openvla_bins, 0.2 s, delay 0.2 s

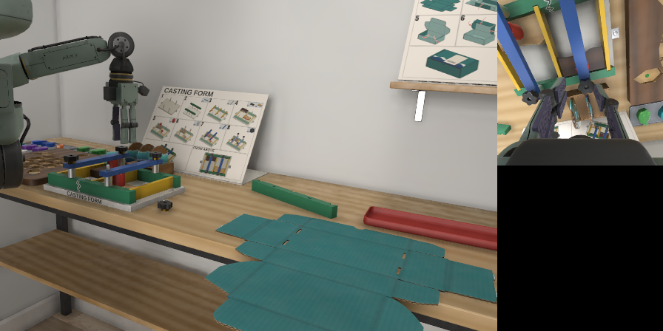R -357 -84 1153, -5 98 21, -75 -18 64, 48. Base. Camera 1173, 6 -97 -22

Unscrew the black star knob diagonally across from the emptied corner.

127 136 130 129 133 128 103 128 128 128
